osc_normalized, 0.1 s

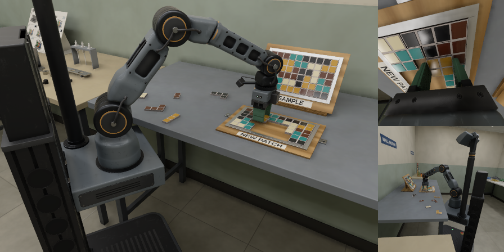R 554 -103 27, 0 0 -100, 86 51 0, 48. Base. Camera -66 -810 500, 37 79 -50, 90 -43 -1

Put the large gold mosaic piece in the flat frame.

[0.000, 0.003, -0.002, 0.000, 0.000, 0.000, -0.35, 0.000, 0.000, 0.000]
